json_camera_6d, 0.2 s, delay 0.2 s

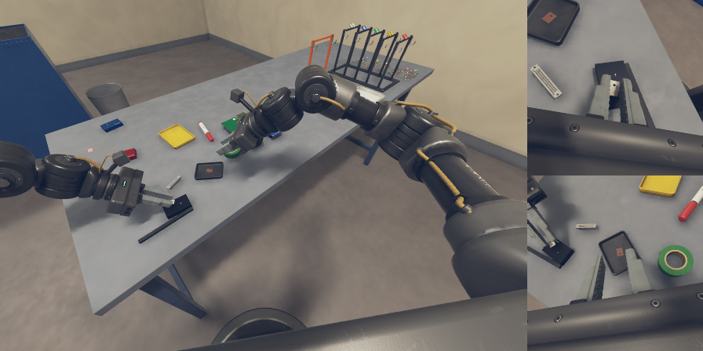R -115 -83 567, -76 31 57, 19 -73 65, 29. L -262 66 538, 73 31 60, 22 73 -64, 14. Camera 490, 0 -66 -75
{"right": {"position": [-0.115, -0.083, 0.567], "rotation": [-0.622, -0.603, -0.499, 0.189, -0.734, 0.652], "gripper": 0.029}, "left": {"position": [-0.262, 0.066, 0.538], "rotation": [0.642, -0.605, -0.471, 0.221, 0.734, -0.643], "gripper": 0.014}}

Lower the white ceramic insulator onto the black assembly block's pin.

{"right": {"position": [-0.115, -0.083, 0.567], "rotation": [-0.622, -0.603, -0.499, 0.189, -0.735, 0.652], "gripper": 0.029}, "left": {"position": [-0.246, 0.067, 0.545], "rotation": [0.642, -0.606, -0.471, 0.221, 0.733, -0.643], "gripper": 0.012}}
